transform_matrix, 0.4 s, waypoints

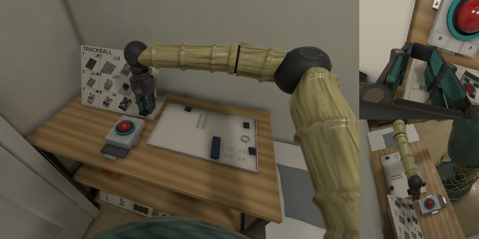R 620 319 907, 0 -1 -100, 1 100 -1, 33. Base. Camera 128 24 1375, 68 20 -70, 29 -96 0
matrix: -1.000 0.009 0.001 0.620 0.009 1.000 -0.011 0.319 -0.001 -0.011 -1.000 0.907; gripper: 0.033
base: 0.000 0.000 0.000

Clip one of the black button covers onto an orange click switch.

matrix: -1.000 0.008 0.006 0.603 0.008 1.000 -0.005 0.407 -0.006 -0.004 -1.000 0.895; gripper: 0.025
